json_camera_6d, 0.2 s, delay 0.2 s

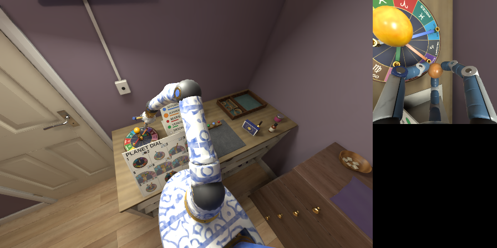R -294 -7 913, -41 36 83, 14 -88 45, 28, tips 0 -21 146, 20 11 146, -19 10 146. Base. Camera 808, 0 -65 -76
{"arm": {"position": [-0.294, -0.007, 0.913], "rotation": [-0.900, -0.302, -0.315, 0.137, -0.881, 0.453], "gripper": 0.028, "thumb": [0.000, -0.021, 0.146], "index": [0.020, 0.011, 0.146], "middle": [-0.019, 0.010, 0.146]}, "base": [0.000, 0.000, 0.000]}

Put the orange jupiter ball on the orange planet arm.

{"arm": {"position": [-0.302, -0.008, 0.919], "rotation": [-0.896, -0.298, -0.329, 0.131, -0.885, 0.447], "gripper": 0.013, "thumb": [0.000, -0.009, 0.141], "index": [0.005, 0.003, 0.139], "middle": [-0.004, 0.002, 0.138]}, "base": [0.000, 0.000, 0.000]}
